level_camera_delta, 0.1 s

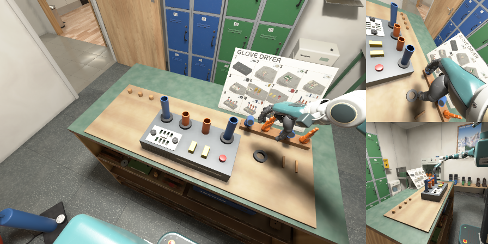R 296 459 329, -10 99 -4, -37 0 93, 65, tips 15 8 124, 24 89 125, 6 88 125, -10 40 66, -21 40 59. Base. Camera 663, 0 79 62, 100 0 0

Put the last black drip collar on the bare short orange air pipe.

R524548492503501490502t500497500i500498500m500500500r500500501l500499500 B500500500
